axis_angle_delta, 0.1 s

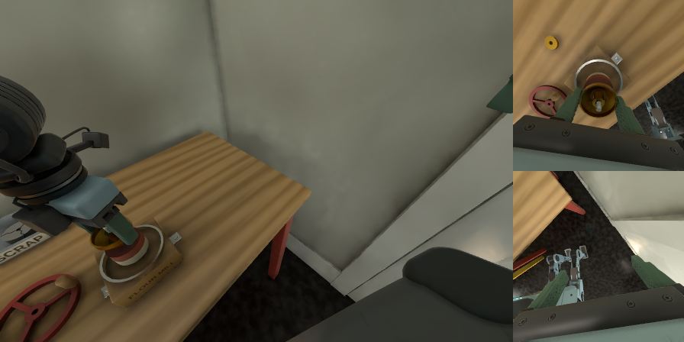R 299 -399 344, 0 0 -100, 0 -100 0, 110. L 446 151 132, -1 0 -100, -55 -84 1, 57. Base. Camera 223 -29 410, 69 -26 -68, -35 -93 0

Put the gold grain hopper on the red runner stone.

right position: 0.0 0.0 0.0
left position: 0.0 0.0 -0.9; rotation: -0.41 -0.91 0.03 0.1; gripper: 4.2
